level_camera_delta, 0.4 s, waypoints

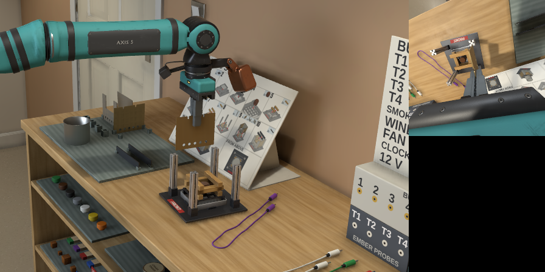R 2 584 1600, 0 100 1, -45 -1 89, 2. Base. Camera 795, 2 36 93, 100 -4 0

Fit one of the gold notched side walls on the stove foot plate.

R500508501499499500498 B500500500
